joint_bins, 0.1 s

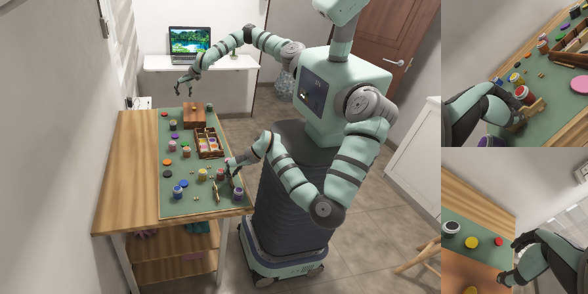R joints 67 90 -77 102 72 -59 88, 525 -447 147, 0 0 -100, 91 -42 0, 50, tips 12 8 105, 20 71 105, 5 71 105. L joints 36 39 -59 128 38 -106 113, 395 83 50, 8 -10 -99, -100 -1 -8, 0, tips 13 -32 104, 20 -45 106, 6 -45 105. Torso joints 251. Base. Camera 617 729 695, -20 -77 -60, -98 21 6

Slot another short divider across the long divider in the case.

128 128 128 128 128 128 128 159 128 128 128 128 128 128 128 128 128 130 129 130 131 133 126 126 1 128 128 128 128 128 128 128 128 128 128 128 128 128
